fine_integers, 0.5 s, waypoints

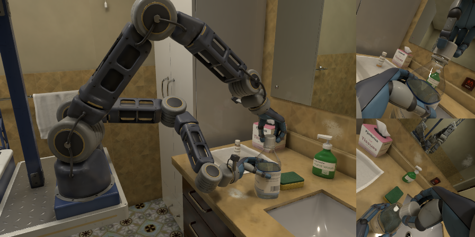R 776 -230 210, 0 1 -100, 98 -18 0, 30, tips 13 17 104, 18 59 105, 3 60 104, -10 53 102. L 771 -228 99, 83 -53 -18, -55 -83 -8, 66, tips 13 5 105, 18 -74 105, 3 -74 105, -10 -72 102. Camera 208 -820 519, 37 88 -29, 92 -39 -3
77620,-22995,20986,-24121,-20030,-29,2998,1301,1655,10429,1788,5872,10519,322,5953,10430,-1026,5341,10173,77124,-22765,9855,20838,-6949,17855,6615,1251,480,10482,1775,-7433,10527,349,-7358,10545,-1034,-7214,10221

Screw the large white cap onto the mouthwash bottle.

77580,-23164,20733,-30382,-8069,40,1532,1641,3757,9850,1672,4573,10220,403,5240,10328,-1028,5334,10176,77121,-22647,9839,20859,-6947,17884,5108,1050,-1347,10689,1837,-5947,10518,309,-6713,10455,-1023,-6947,10208
